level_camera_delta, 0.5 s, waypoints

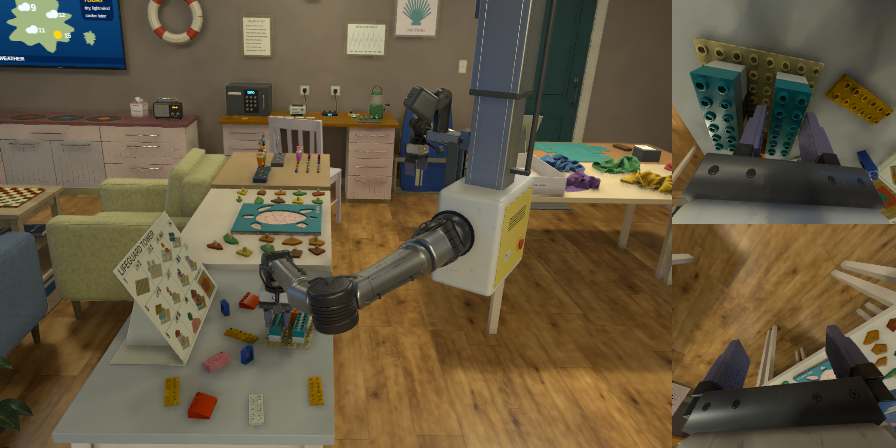R 325 540 2029, 0 100 0, -56 0 -83, 94. L -142 789 1300, 0 100 0, -100 0 10, 42. Base. Camera 832, 1 36 93, 100 -2 0

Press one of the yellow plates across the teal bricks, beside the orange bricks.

R500500500 L465461460500462500540 B500500500
